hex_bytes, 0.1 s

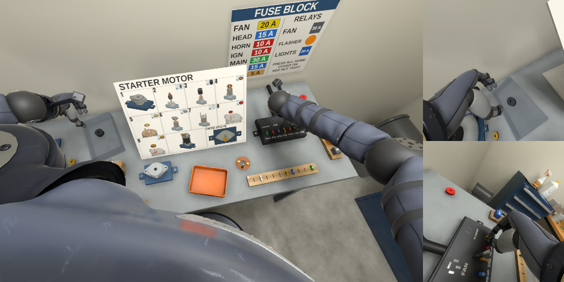R 339 652 399, 14 99 1, 99 -14 7, 0, tips 15 40 123, 17 54 125, 7 45 63, -10 43 56, -22 41 51. L -440 548 369, 0 100 0, 32 0 -95, 44, tips 15 -17 124, 23 -77 125, 6 -76 125, -10 -40 66, -21 -39 60. Base. Head 23 63. Camera 708, 0 89 45, 100 0 0

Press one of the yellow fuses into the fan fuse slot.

7FC7FD7F97EB8127F9FF680080080080080080080080080080080080080080080080080080080080080089F800800800800800800800800800800800800800800800800800800800800
